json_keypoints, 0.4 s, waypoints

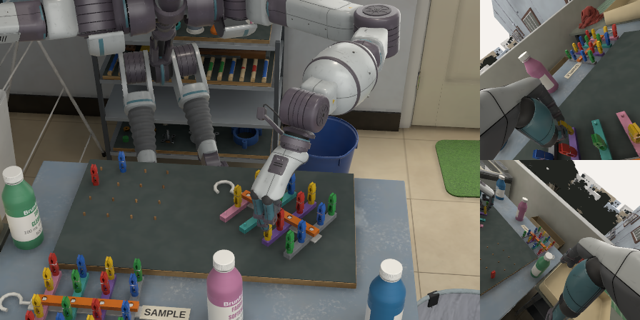R 550 -479 363, 0 0 -100, 100 0 0, 119, tips 21 -14 152, 30 130 154, 6 130 155. L 909 67 88, 2 -1 -100, -74 67 -2, 0, tips 21 -43 153, 25 -71 156, 9 -56 78. Camera 2087 -288 1240, -76 19 -63, 25 97 -1
{"right": {"points": [550.0, -479.2, 482.8, 480.6, -479.2, 362.7, 619.6, -479.3, 362.8], "thumb": [21.3, -13.6, 151.9], "index": [30.0, 129.6, 153.6], "middle": [5.7, 130.3, 154.5]}, "left": {"points": [906.8, 68.3, 208.4, 902.0, 73.9, 88.2, 916.9, 60.6, 88.7], "thumb": [21.4, -43.4, 153.3], "index": [24.7, -71.5, 155.6], "middle": [8.6, -56.2, 78.4]}}

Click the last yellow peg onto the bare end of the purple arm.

{"right": {"points": [549.9, -478.9, 482.8, 480.5, -478.9, 362.7, 619.5, -479.0, 362.9]}, "left": {"points": [906.8, 68.0, 213.9, 900.9, 74.7, 93.7, 917.6, 59.8, 94.1], "thumb": [21.4, -40.5, 152.2], "index": [24.2, -74.5, 154.5], "middle": [8.7, -56.3, 78.3]}}
